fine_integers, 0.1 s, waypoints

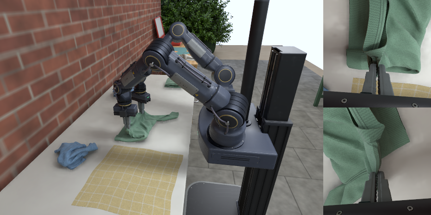R 517 -137 865, 1 0 -100, 91 -41 1, 2. L 540 55 878, 0 0 -100, -100 0 0, 3. Base. Camera 186 930 1457, 17 -87 -46, -98 -18 -3
51667,-13706,86486,26278,17098,47,230,53952,5548,87830,-22179,22247,-50,330,0,0,0

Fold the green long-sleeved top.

50931,-13595,87426,26413,16908,-7,18,53155,5610,88778,-22225,22278,-132,84,19,48,0
